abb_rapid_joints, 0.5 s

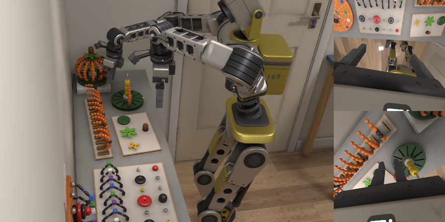R joints 65 41 -68 82 -114 87 55, 536 -245 156, 14 -1 -99, -30 -95 -3, 23. L joints -22 131 44 119 130 -83 50, 336 225 408, 0 0 -100, 0 -100 0, 110. Torso joints 456. Base. Camera 373 1330 1160, -5 -80 -60, -100 2 5
T_ROB_R: MoveAbsJ [65.1,40.9,-68.0,82.4,-114.3,86.5,55.4], vmax, fine, tool0;
T_ROB_R: g_MoveTo 23.3;
T_ROB_L: MoveAbsJ [-21.8,131.5,43.6,119.3,130.0,-83.3,50.5], vmax, fine, tool0;
T_ROB_L: g_MoveTo 110.0;
Set_torso [456.3];
Set_base [0.0,0.0,0.0];

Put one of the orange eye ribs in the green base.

T_ROB_R: MoveAbsJ [68.7,32.6,-68.9,57.4,-107.9,79.8,8.8], vmax, fine, tool0;
